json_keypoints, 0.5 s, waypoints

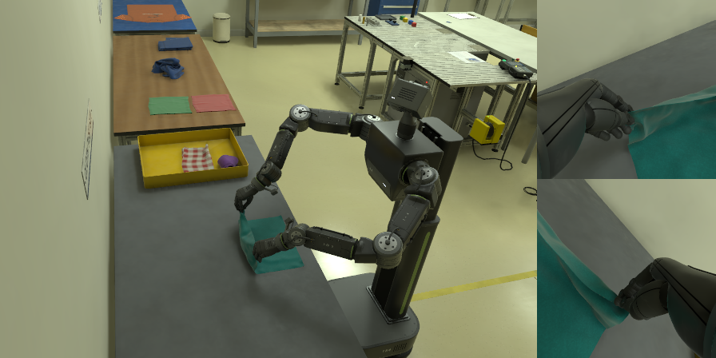R 653 -129 87, 17 0 -98, 98 14 17, 0, tips 12 41 102, 18 38 104, 4 43 106, -11 38 102, -23 40 92. L 654 134 90, 14 -42 -90, -99 -1 -15, 0, tips 14 -46 103, 19 -50 108, 4 -36 103, -11 -38 103, -23 -40 92. Base. Camera 1027 1279 1236, -27 -78 -56, -96 28 6
{"right": {"points": [632.1, -129.1, 205.3, 643.1, -130.3, 85.4, 662.6, -127.6, 88.8], "thumb": [12.2, 40.6, 101.8], "index": [18.1, 38.1, 104.1], "middle": [3.6, 43.1, 106.5], "ring": [-10.8, 38.5, 101.7], "little": [-23.5, 39.9, 92.1]}, "left": {"points": [637.6, 184.1, 197.5, 644.2, 134.0, 88.2, 664.0, 134.3, 91.1], "thumb": [13.8, -45.5, 102.7], "index": [19.5, -50.5, 107.5], "middle": [3.9, -35.8, 103.4], "ring": [-11.0, -38.1, 102.6], "little": [-23.3, -39.8, 91.6]}, "base": [0.0, 0.0, 0.000]}

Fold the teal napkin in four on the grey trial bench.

{"right": {"points": [525.3, -129.2, 185.6, 543.4, -129.9, 66.5, 562.6, -127.2, 71.1], "thumb": [18.0, 67.0, 83.5], "index": [15.6, 21.8, 95.3], "middle": [4.0, 29.7, 99.5], "ring": [-10.7, 38.4, 101.7]}, "left": {"points": [530.5, 182.9, 175.5, 543.2, 132.6, 66.8, 563.3, 132.8, 71.0], "thumb": [18.8, -75.9, 82.3], "index": [15.5, -22.7, 95.0], "middle": [4.1, -29.1, 99.0], "little": [-23.2, -39.7, 91.5]}, "base": [0.0, 0.1, 0.000]}
